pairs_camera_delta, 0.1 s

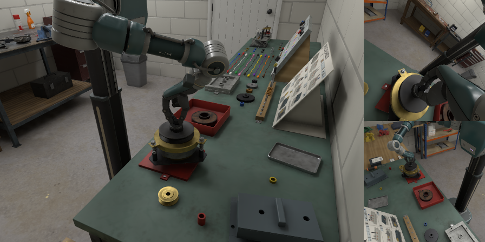R -16 -5 745, 2 86 51, -88 -23 41, 11, tips 14 34 124, 24 60 125, 6 59 126, -9 40 60, -21 39 55. Base. Camera 534, -2 -86 -51

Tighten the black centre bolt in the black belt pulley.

position x=+0 y=+0 z=-1 rotation rx=+0.6 ry=+28.2 rz=+16.1 grip=-11 thumb thumb_x=+3 thumb_y=+14 thumb_z=-5 index index_x=-1 index_y=-7 index_z=-2 middle middle_x=+0 middle_y=-9 middle_z=-4 ring ring_x=-1 ring_y=+0 ring_z=-2 little little_x=+0 little_y=+0 little_z=-2 | base forward=+0 left=+0 turn_left=+0.0
